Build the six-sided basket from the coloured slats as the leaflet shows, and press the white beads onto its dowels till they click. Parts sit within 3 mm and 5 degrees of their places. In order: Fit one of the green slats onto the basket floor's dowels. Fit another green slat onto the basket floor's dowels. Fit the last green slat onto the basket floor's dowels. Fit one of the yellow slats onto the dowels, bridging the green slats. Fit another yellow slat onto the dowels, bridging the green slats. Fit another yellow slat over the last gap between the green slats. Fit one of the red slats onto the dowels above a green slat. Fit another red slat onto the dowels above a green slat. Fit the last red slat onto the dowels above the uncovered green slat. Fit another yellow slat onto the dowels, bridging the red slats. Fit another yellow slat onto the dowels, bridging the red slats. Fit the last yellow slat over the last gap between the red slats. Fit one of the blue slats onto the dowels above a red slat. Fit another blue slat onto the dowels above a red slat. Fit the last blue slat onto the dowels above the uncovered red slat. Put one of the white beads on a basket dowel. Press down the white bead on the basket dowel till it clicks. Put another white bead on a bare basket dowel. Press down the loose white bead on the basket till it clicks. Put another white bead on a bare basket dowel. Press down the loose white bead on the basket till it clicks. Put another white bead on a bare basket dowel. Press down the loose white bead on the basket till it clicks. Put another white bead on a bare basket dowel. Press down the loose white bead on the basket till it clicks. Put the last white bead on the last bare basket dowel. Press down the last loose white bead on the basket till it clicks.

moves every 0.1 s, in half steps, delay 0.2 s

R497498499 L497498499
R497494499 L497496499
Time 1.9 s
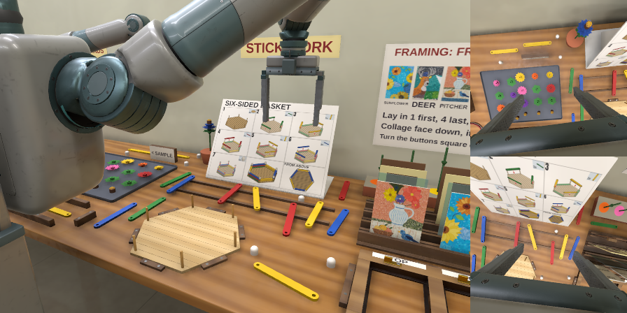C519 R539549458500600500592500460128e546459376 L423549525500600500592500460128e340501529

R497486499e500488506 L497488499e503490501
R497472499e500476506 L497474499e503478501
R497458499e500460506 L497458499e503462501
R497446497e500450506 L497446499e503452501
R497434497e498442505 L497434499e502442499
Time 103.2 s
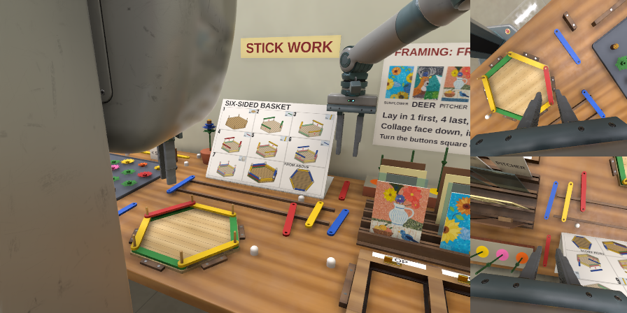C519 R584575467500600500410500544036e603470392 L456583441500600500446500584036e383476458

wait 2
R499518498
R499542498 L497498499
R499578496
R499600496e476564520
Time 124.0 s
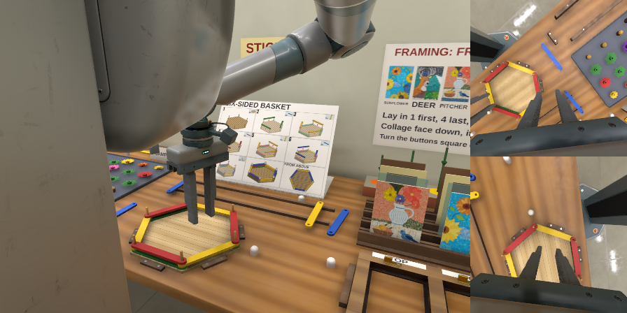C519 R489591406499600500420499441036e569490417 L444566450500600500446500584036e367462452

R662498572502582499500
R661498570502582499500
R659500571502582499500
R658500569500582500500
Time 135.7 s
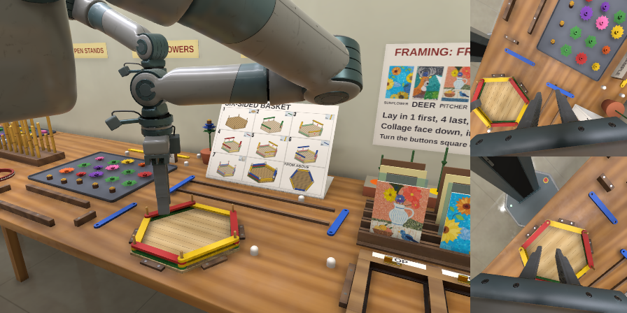C519 R459586408500600500489500599036e540510386 L446566478500600500489500599036e378462514

B504546454
B503538462
B502528472
B501518482
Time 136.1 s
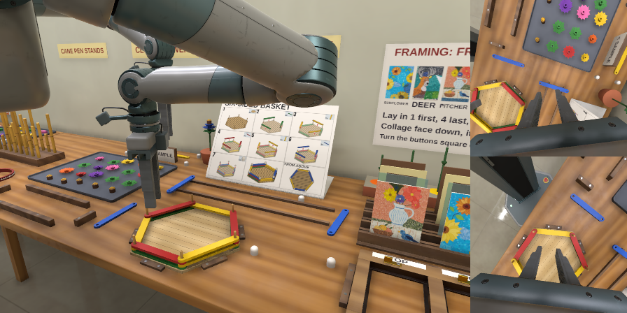C519 R452586415500600500504500600036e530510381 L449566487500600500504500600036e387462531

hold
hold
hold
R517482493500510500500 L489502515500498500500 B500501499
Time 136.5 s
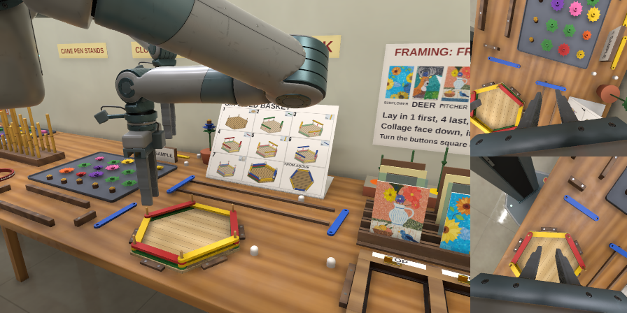C519 R451586416500600500506500600036e527510381 L450566487500600500506500600036e389462534

R534466493500524500500 L476506542500490500500
R558446490500554500500 L455514578500470500500
R573434484500584500500 L442518604500446500500
R584426478500606500500 L431522620500420500500
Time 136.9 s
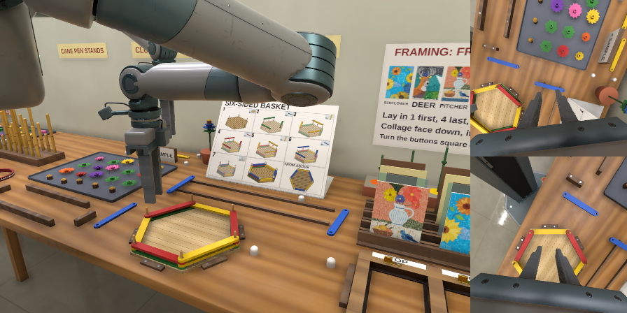C519 R457580415500600500523500597036e530508376 L446567495500600500498500600036e384463536

R590422477500618500500 L426522628502400499500e375518510
R591420475500624500500 L424524633502388499500e386514504
R592420472500626500500 L424524635502384499500
R590420467500626500500 L426522634500384500500
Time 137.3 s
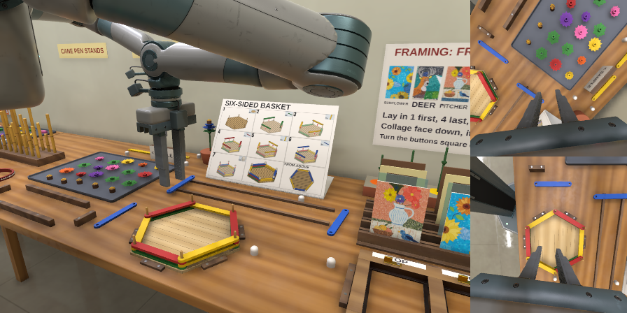C519 R469570412500600500572500570036e537502361 L436571513500600500453500588036e363466538

R589422463500624500500 L424524633501384502500
R581424460498620501500 L424522635503382501500
R574428458498614501500 L426522634503382501500e441516493
R564436455497600499500 L426524634503382501500e452514493
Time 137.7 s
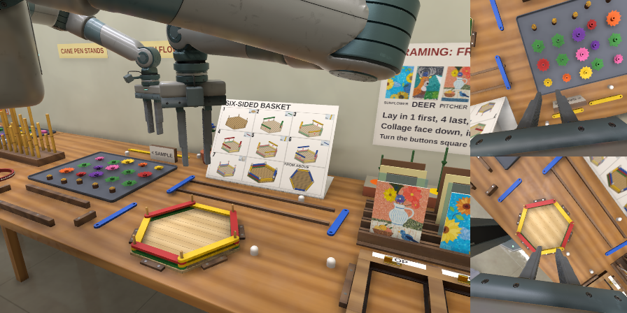C519 R485555406499600501600501499036e542495344 L423575538500600499406500533036e348469537

R555442459499580498500e509454430 L426524634502384499500e465512492
R542452464499556498500 L424524635502384499500e474514495
R529462471500532500500 L424522635503384501500e486512497
R519472477500516500500 L424526633503384501500
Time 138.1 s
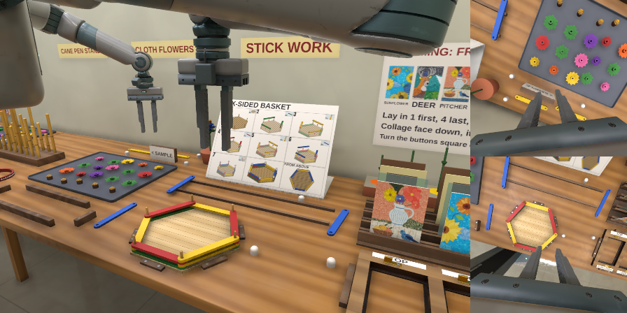C519 R494546400500600501590500456036e543488332 L411580561500600499405500468036e340471536

R513482484 L427534630503388501500
L434548621503404501500
L442562604503428501500
L460572574502456499500
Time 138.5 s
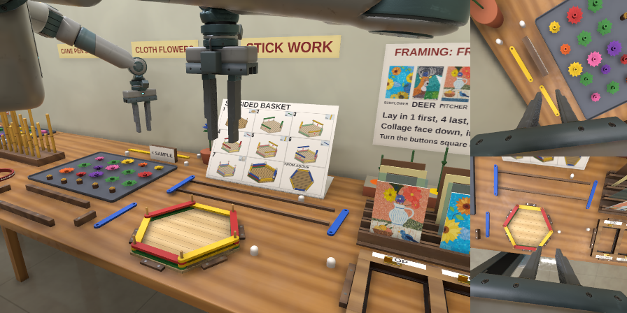C519 R496543398500600501588500452036e543485328 L400585579500600499436500423036e340475536

L477574541502478499500e549544504
L490564517
L497548503
L499532498
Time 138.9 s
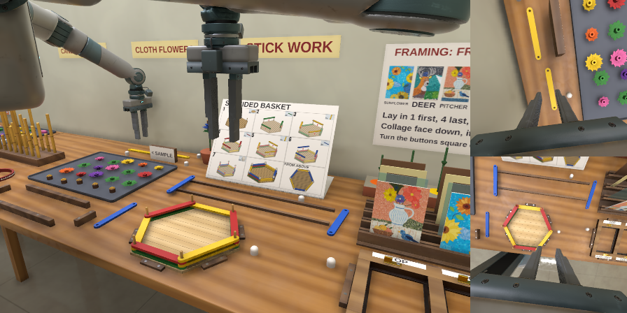C519 R496543398500600500588500452036e543484327 L395598590500600499453499412036e347482536

L501520497
hold
L499504498
hold
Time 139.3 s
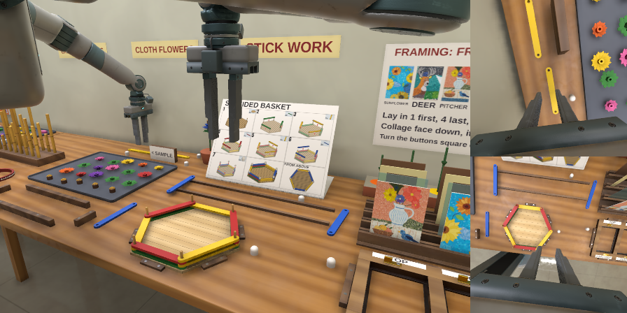C519 R496543398500600500588500452036e543485327 L395601590500600500452500412036e349485536

hold
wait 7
L500494496
hold
L500494496
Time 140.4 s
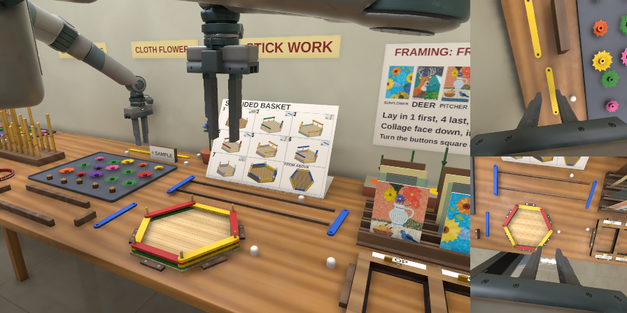C519 R496543398500600500588500452036e543484327 L395602590500600500452500412036e349485536

hold
hold
L491510488500498500491
L483526483500496500500
L483536483
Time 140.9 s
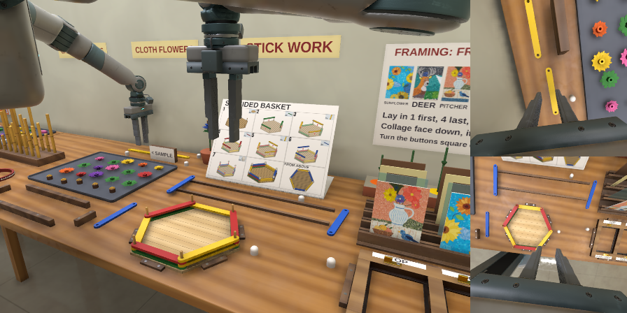C519 R496543398500600500588500452036e543484327 L395602589500600500452500412028e349485536

L489536489
L496528495
L499520496
L501512497
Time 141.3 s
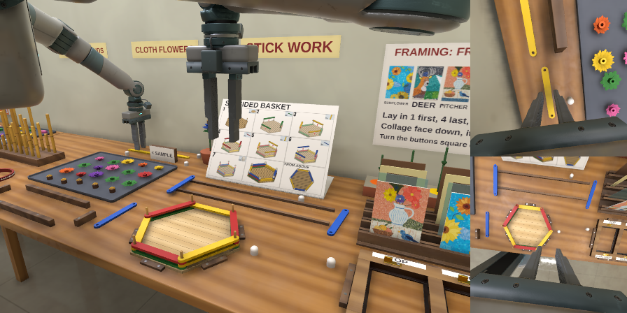C519 R496543398500600500588500452036e543484327 L393608587500600500454500411027e349488536

L500508496
hold
hold
hold
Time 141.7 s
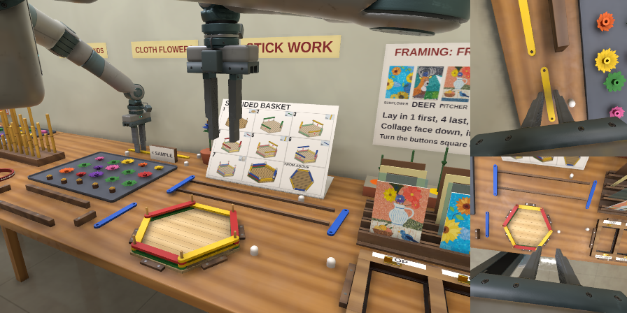C519 R496543398500600500588500452036e543484327 L393610587500600500454500411027e349490536

L499496498500500500473
hold
hold
hold
hold
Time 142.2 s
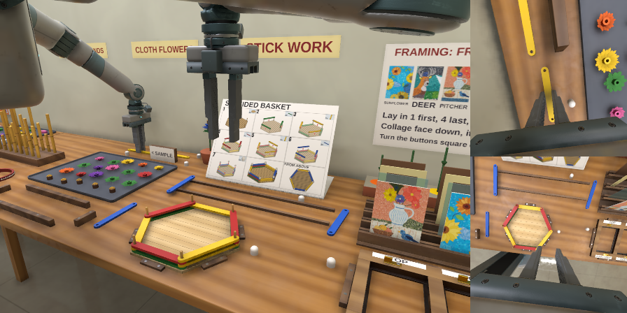C519 R496543398500600500588500452036e543484327 L393610587500600500454500411017e349490536

hold
L499476498
L499450498
L499410498e469448504
L500384496e460432501
L500374496
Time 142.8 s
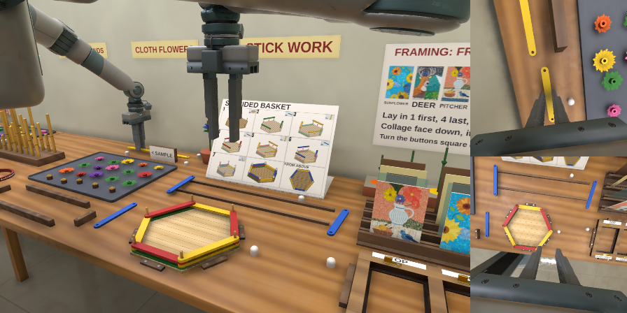C519 R496543398500600500588500452036e543485327 L393602588500600500454500411017e347486536

L502386493
L510416477
L525448456
L548474421
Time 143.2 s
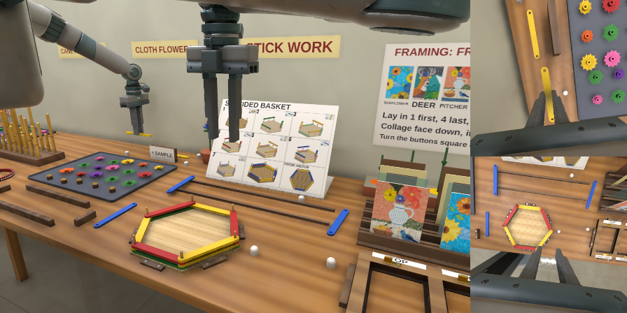C519 R496543398500600500588500452036e543485327 L394585586500600500454500411017e339476535

L569488391e508486503
L584494368e517486504
R500498496 L587496356e533488508
L590496353e542492509
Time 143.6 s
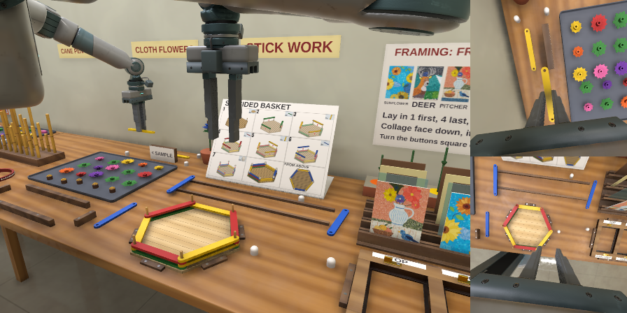C519 R496543398500600500588500452036e543485327 L403583572500600500454500411017e338473535

L591498350e558494511
L592498352
L592498352
L592498352
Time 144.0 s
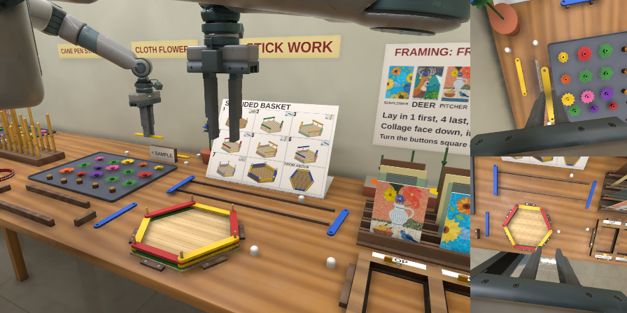C519 R496543398500600500588500452036e543484327 L420583546500600501454500411017e345472537

L590498353e606504508
L590498351500502500500e614504505
L590498351e629504499
L590498351
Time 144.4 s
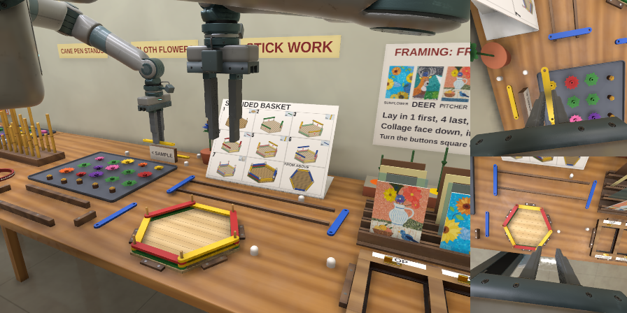C519 R496543398500600500588500452036e543484327 L434583522500600501453500411017e360472538

L590498353
L590498353
L590498353e645518469
L590498353e649516458
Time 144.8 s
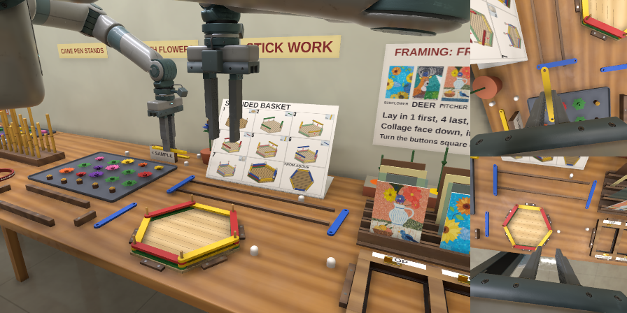C519 R496543398500600500588500452036e543484327 L448583501500600501453501412017e382475536

L592498352e653520446
L590498353e649522437
L590500353e644526428
L589498355499502498500e638524420
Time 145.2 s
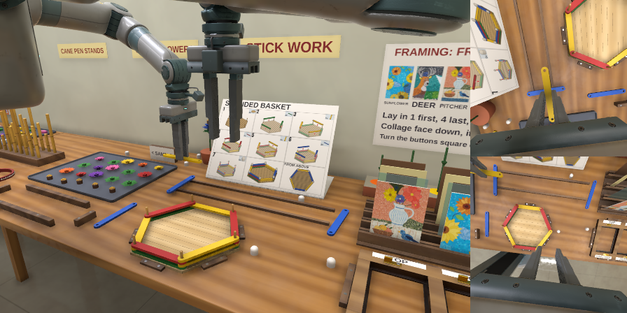C519 R496543397500600500588500452036e543484327 L464583475499600501453500412017e407478529

L586498359e631524412
L580498370e614522414
L569500387e597520419
L552510415
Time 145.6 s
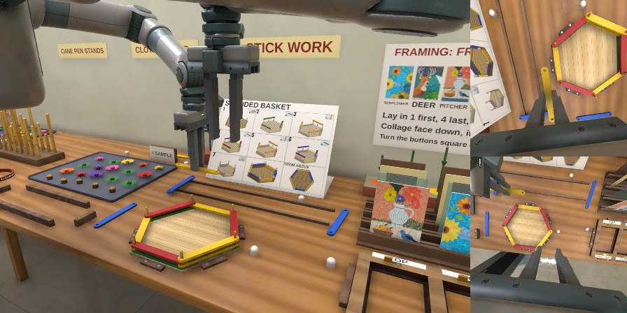C519 R497543397500600500588500452036e543484327 L477583455499600501452500412017e429481515

L537524440
L517546467
L507562484
L500562496
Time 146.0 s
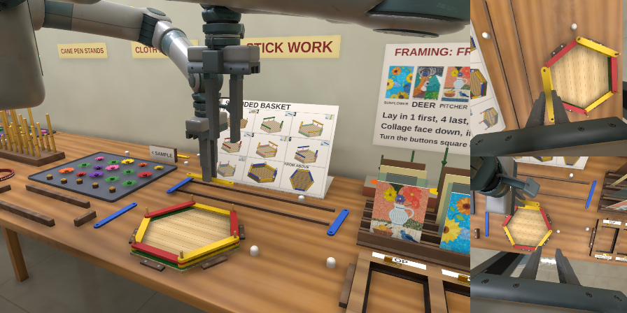C519 R497543397500600501588500452036e543484327 L485587443500600501452500412017e438485505

L497550499
L497534499
L497522499
hold
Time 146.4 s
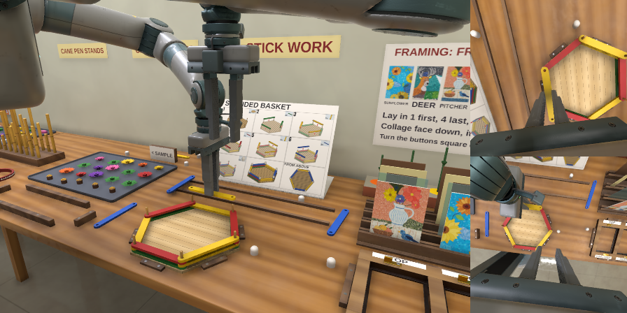C519 R497543397500600501588500452036e543484327 L485596442500600500452500412017e439492504

hold
L496500501
hold
hold
hold
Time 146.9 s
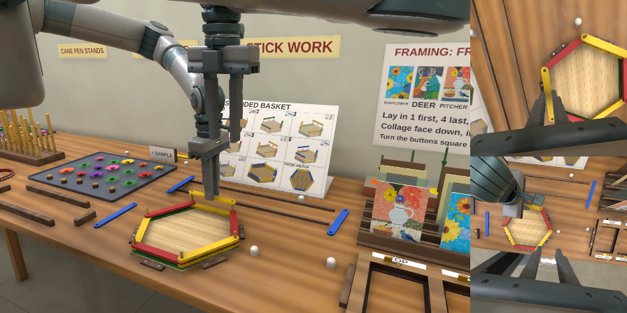C519 R497543397500600501588500452036e543484327 L485597442500600500452500412017e439493503

hold
L496500501
L495500504
hold
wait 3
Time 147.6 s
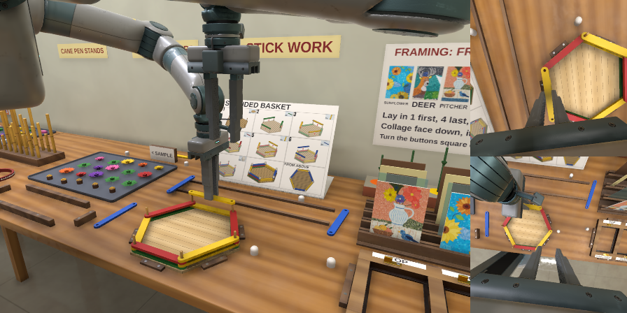C519 R497543397500600501588500452036e543484327 L485598443500600500452500412017e438493504

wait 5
L499498498
L500498496500498500500
L502500495500496500500
L500502496
L499506498
L497508499
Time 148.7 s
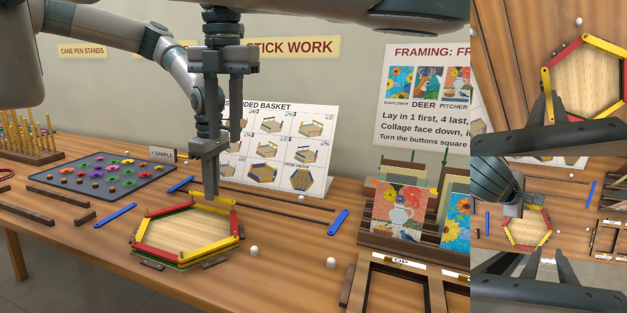C519 R497543397500600501588500452036e543484327 L485598442500600500454500411017e439494503

L497512499
L498512501
L498514501
L496512501
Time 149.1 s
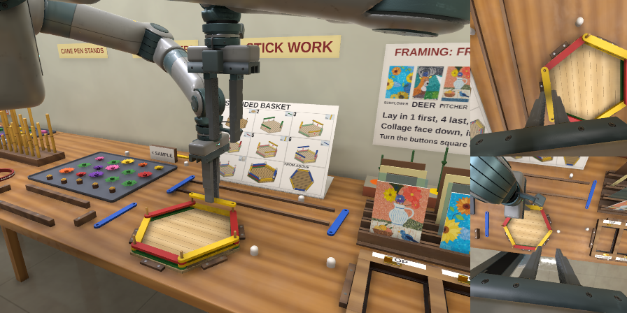C519 R497543397500600501588500452036e543484327 L485600442500600500454500411017e439495503

L496514500
L496514500e499506498
L498514501e502506495
L498512501
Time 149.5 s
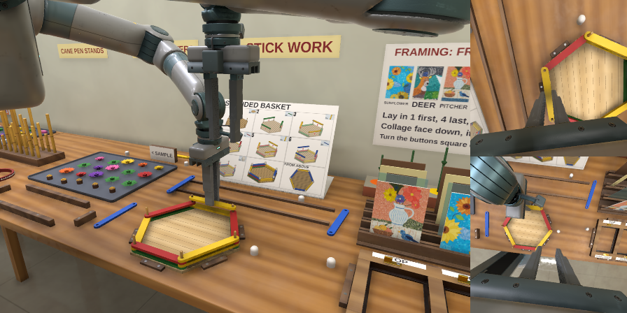C519 R497543397500600501588500452036e543484327 L485602442500600500454500411017e439497502

hold
hold
L498500501
hold
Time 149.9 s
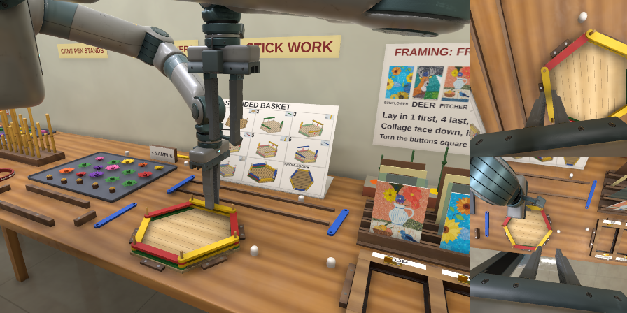C519 R497543397500600501588500452036e543484327 L485604442500600500454500411017e439497502

hold
hold
L498500501500500500511
hold
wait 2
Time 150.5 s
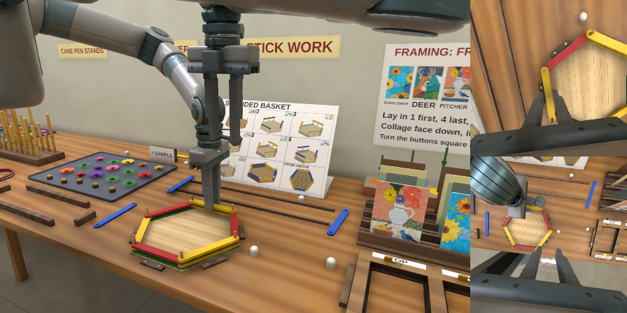C519 R497543397500600501588500452036e543484327 L485604442500600500454500411028e439498502

L497494499
L497476499
L496452501500500500508
L492422514
L485402532
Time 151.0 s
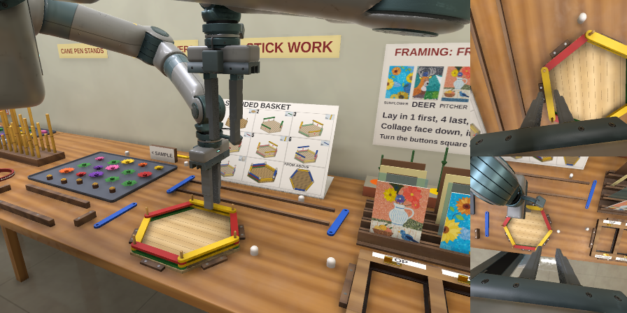C519 R497543397500600501588500452036e543484327 L485601442500600500454500411029e439496502

L471402569e455426561
L459420604e429428577
L448448635e405442587
L442470652e388462587
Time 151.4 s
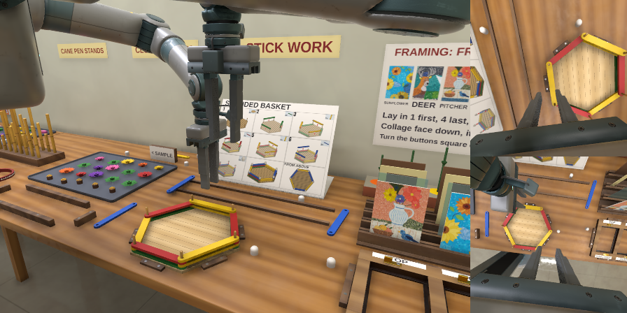C519 R497543397500600501588500452036e543484327 L481586454500600500454501411036e433485511

L438486658e380472582
L438494660e380480571
L436498660e380482562
L437498662e383484552
